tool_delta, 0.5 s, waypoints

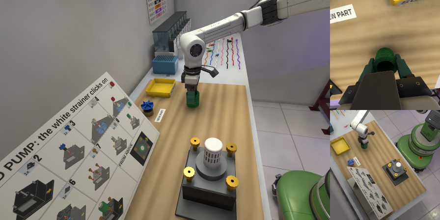R 83 437 617, 0 100 0, 29 0 96, 59. Base. Camera 494, -6 63 77, 100 10 0

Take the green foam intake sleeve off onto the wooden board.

R500500509500500500514
